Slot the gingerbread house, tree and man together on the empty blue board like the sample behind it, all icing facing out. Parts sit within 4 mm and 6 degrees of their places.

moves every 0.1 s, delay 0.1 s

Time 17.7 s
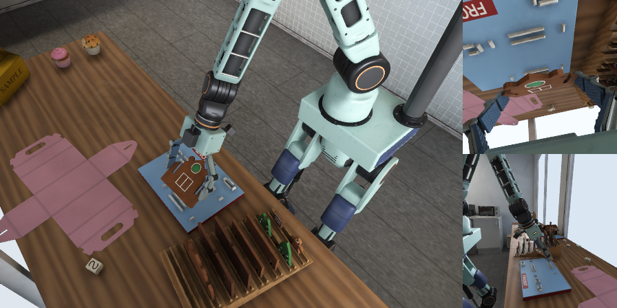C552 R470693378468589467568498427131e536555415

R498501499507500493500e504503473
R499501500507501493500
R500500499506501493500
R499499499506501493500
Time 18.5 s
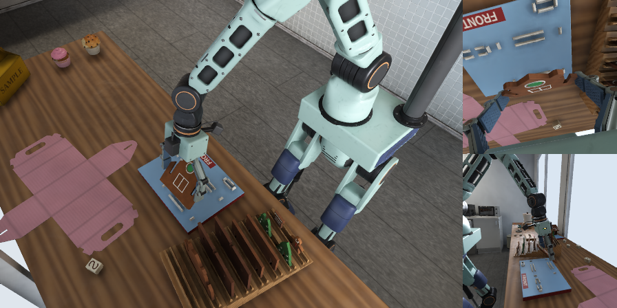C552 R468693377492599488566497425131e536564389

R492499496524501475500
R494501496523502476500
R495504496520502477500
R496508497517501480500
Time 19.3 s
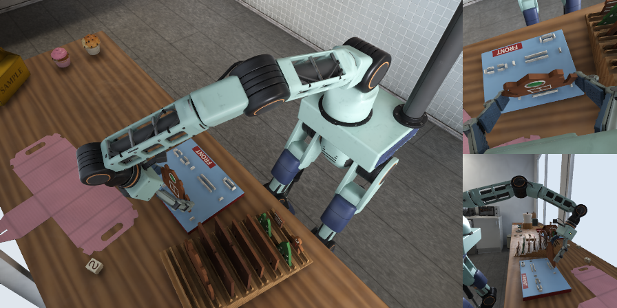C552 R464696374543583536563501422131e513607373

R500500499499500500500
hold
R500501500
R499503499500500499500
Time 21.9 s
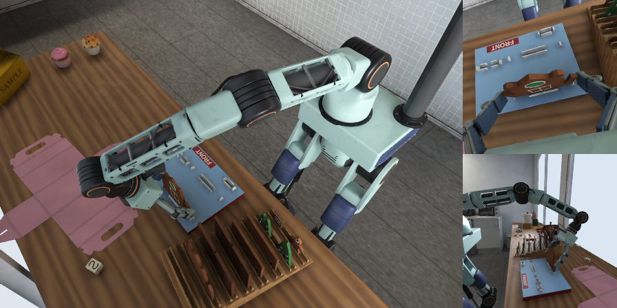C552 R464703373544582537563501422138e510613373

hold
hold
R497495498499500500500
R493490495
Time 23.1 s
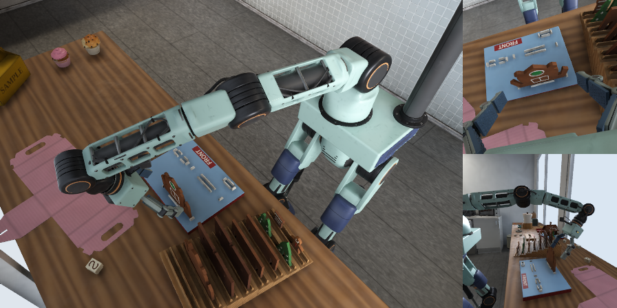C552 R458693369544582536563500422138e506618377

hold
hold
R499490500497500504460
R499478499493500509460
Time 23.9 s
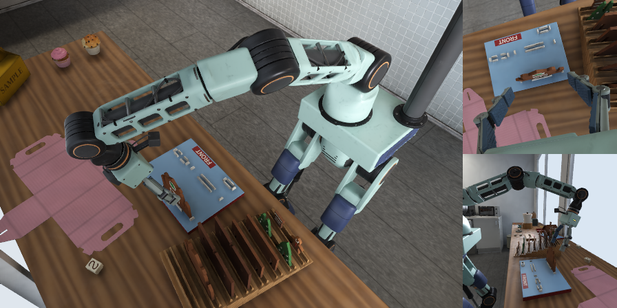C552 R458676367525594521566499425098e524584376

R522475456492467502460
R523479454492465501460
R523483455492465501460
R523485455491464501500
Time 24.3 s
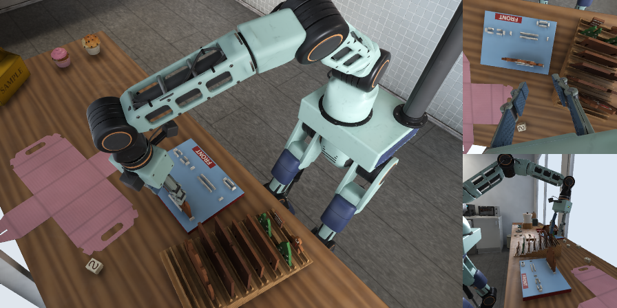C552 R468665348512598517594494467040e537573375

R523485455491465501500
R523486455491465501500
R522490456491466502500
R520496460492469502500
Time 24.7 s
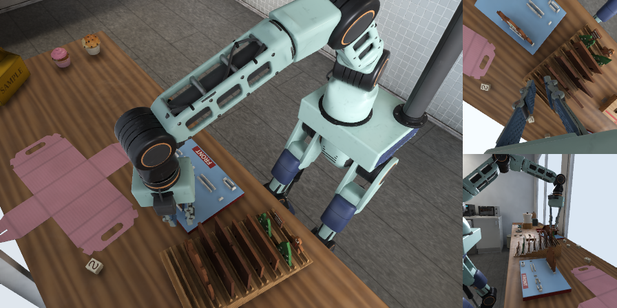C552 R478659329503600508598495521021e544568376

R514503471494477501500
R508509482496487500500
R504507492498494500500
R501503498
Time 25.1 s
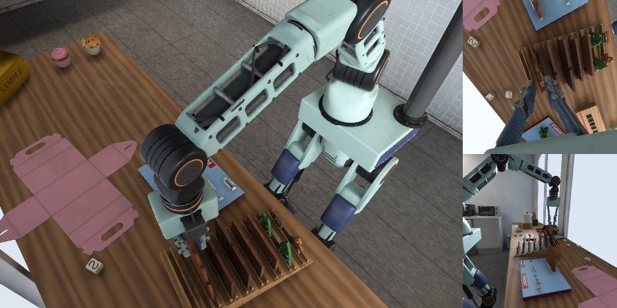C552 R484661318501600501587499548021e545567375

hold
hold
R500506500
R501512501
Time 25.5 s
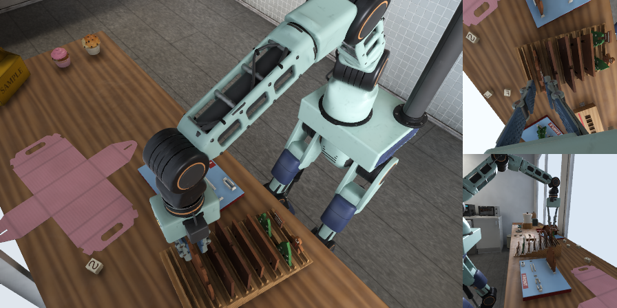C552 R484661318501600501587499549021e545567375

R501520501
R501524500
R500521499
R500514500499500500500
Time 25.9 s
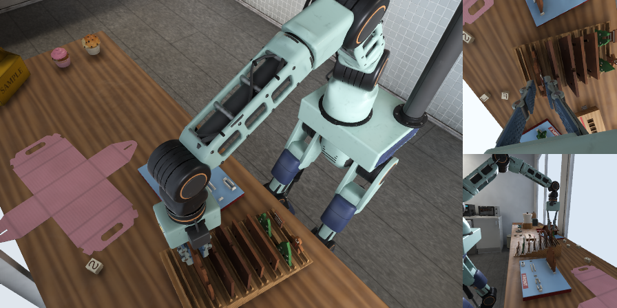C552 R484670318501600501587499549021e544569373

R500506500
R500502500
R500500500
hold
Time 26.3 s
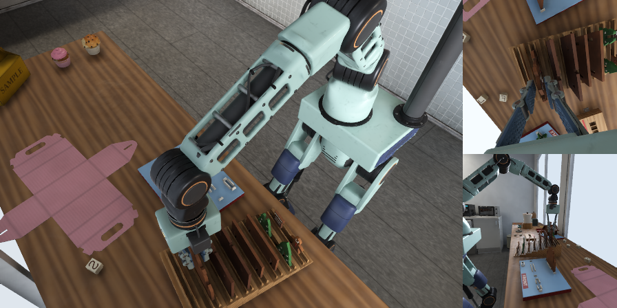C552 R484673318501600500587499549021e544570373

R500500500500500500485
R500500500
hold
hold
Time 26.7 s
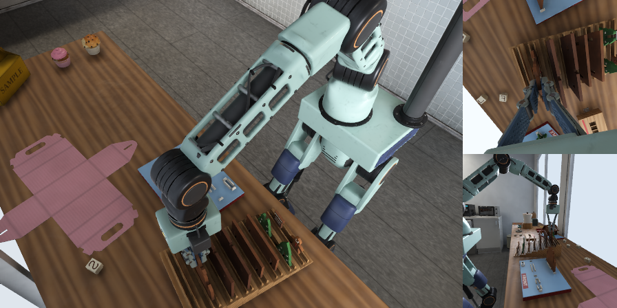C552 R484673318501600500587499549006e544570373

hold
hold
R500490500
R500478501
R500464503
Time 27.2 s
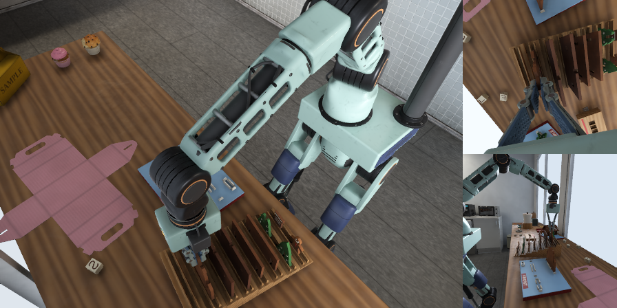C552 R484668318501600500587499549006e545568375

R500454508
R500452520500499500500
R500457534501497499500
R499470547501497499500
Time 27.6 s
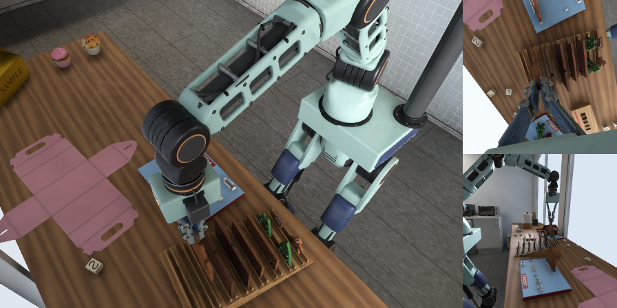C552 R484649326501600500586499551006e549561383

R499485555500496500500
R500498558500496500500
R500505559501496500500
R499510559501496499500
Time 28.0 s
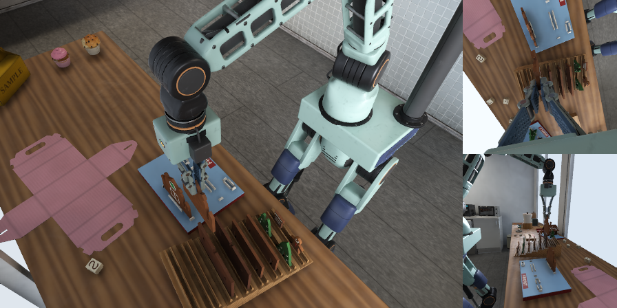C552 R484646351501600500583500556006e554552397

R499512560501496499500
R500518558501496500500
R500524554501496500500
R500534547501497500500
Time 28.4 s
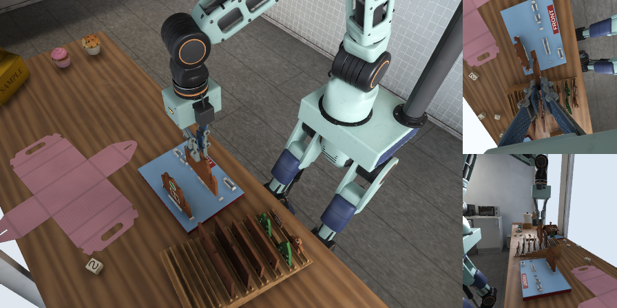C552 R483654376501600500580499560006e557548407

R499543539501498500500
R500548526501498500500
R500548516
R500539508
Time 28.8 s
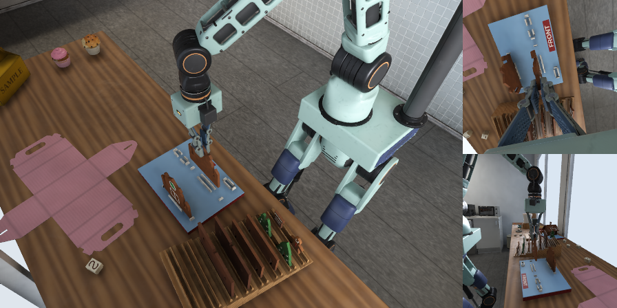C552 R483674389501600500578499563006e551550406

R500526502500500500500
R501512500
hold
hold
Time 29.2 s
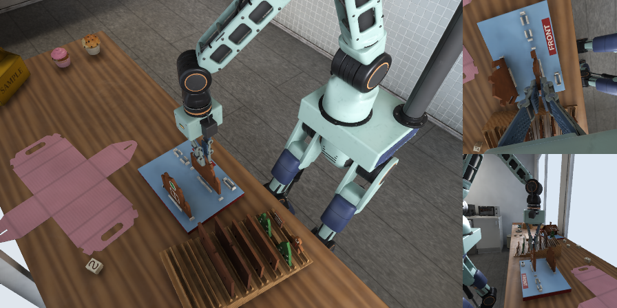C552 R483681389502600500578498563006e547552404

hold
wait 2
R499501500
R499503501
R500505502499500501500
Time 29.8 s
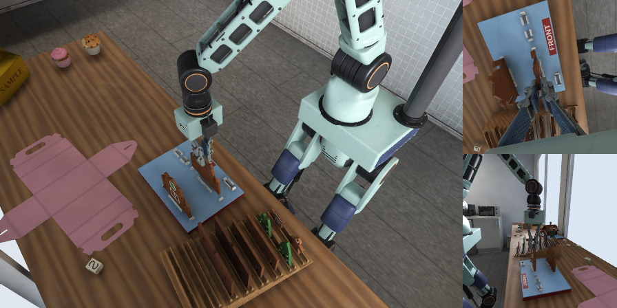C552 R483681389501600500578499563006e546553404

R501505502
R501505501
R500506500
R500506500
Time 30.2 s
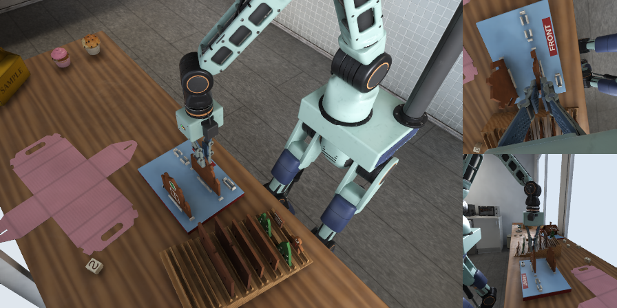C552 R483684390501600500578500563006e546553403

R500505500
R500505500
R500505500
R500503500
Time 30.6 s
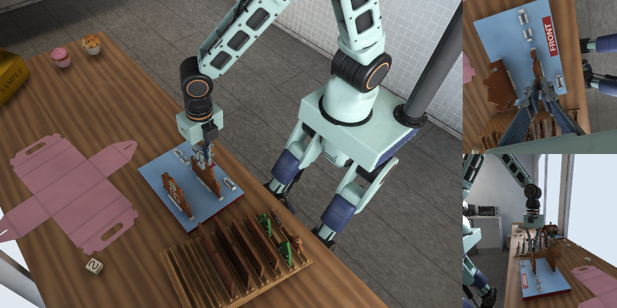C552 R483686390501600500578500563006e544554403

hold
hold
R500500500500499500515
hold
hold
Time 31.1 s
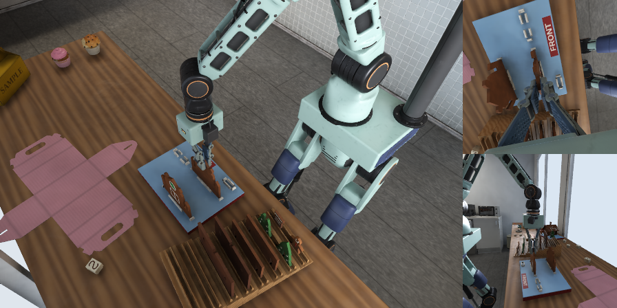C552 R483686390501600500577500563012e544554403

hold
hold
hold
R500491500
R500480499
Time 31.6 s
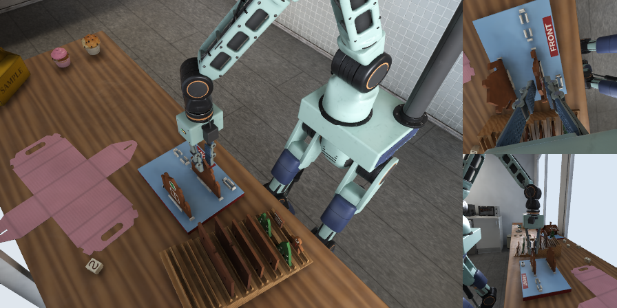C552 R483686390501600500577500563021e545553403

R502471498500501500500
R508470494
R522478482500502500500
R536488470501503500500
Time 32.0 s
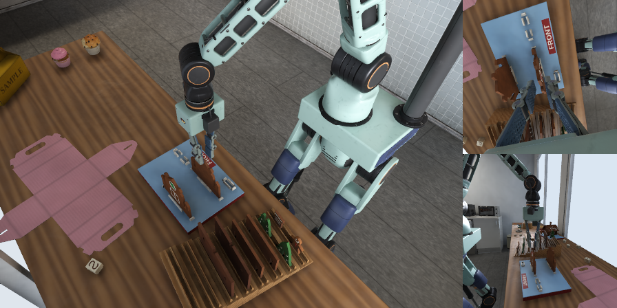C552 R486674388500600499578500562021e554549407

R544497464501503499500
R546501462500503499500
R545504462500503499500
R545505462500504500500
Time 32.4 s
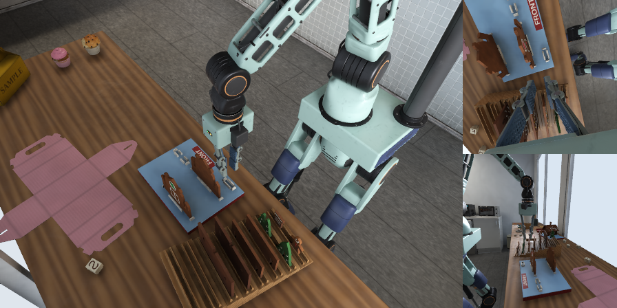C552 R505673372500600500581500558021e564546407

R545506463500504500500
R546505462499503499500
R545506462499503499500
R544508463499504499500
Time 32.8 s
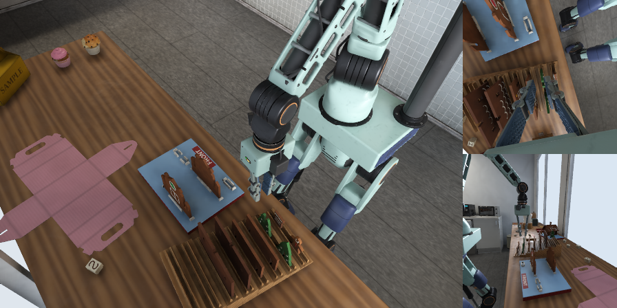C552 R524675356500600501584500554021e569546404

R543511464500504499500
R537514469500503499500
R526516479499502499500
R514514488
